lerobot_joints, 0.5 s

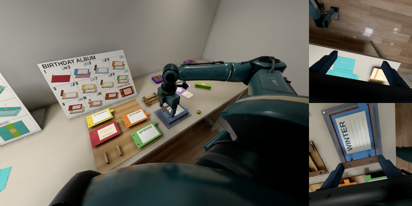R joints 85 71 -93 121 85 -85 -40, 374 -297 63, -1 0 -100, -100 -1 1, 85. L joints 108 14 73 110 69 95 53, 164 571 236, 0 0 -100, 0 100 0, 110. Torso joints 361. Base. Head -33 44. Camera 98 -44 469, 61 -39 -70, -54 -84 0
{"right_j1.pos": 85.1, "right_j2.pos": 70.6, "right_j3.pos": -92.7, "right_j4.pos": 120.9, "right_j5.pos": 85.1, "right_j6.pos": -85.1, "right_j7.pos": -39.9, "right_grip.pos": 77, "left_j1.pos": 108.2, "left_j2.pos": 14.0, "left_j3.pos": 73.2, "left_j4.pos": 109.8, "left_j5.pos": 69.2, "left_j6.pos": 95.1, "left_j7.pos": 52.7, "left_grip.pos": 100, "t1.pos": 361.3, "forward.pos": 0.0, "left.pos": 0.0, "turn_left.pos": 0.0, "pan.pos": -32.7, "tilt.pos": 44.0}

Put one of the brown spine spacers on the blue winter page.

{"right_j1.pos": 82.4, "right_j2.pos": 70.1, "right_j3.pos": -93.8, "right_j4.pos": 120.2, "right_j5.pos": 82.5, "right_j6.pos": -82.3, "right_j7.pos": -39.4, "right_grip.pos": 75, "left_j1.pos": 108.2, "left_j2.pos": 14.0, "left_j3.pos": 73.2, "left_j4.pos": 109.8, "left_j5.pos": 69.2, "left_j6.pos": 95.1, "left_j7.pos": 52.7, "left_grip.pos": 100, "t1.pos": 361.3, "forward.pos": 0.0, "left.pos": -0.1, "turn_left.pos": 0.0, "pan.pos": -32.6, "tilt.pos": 44.0}
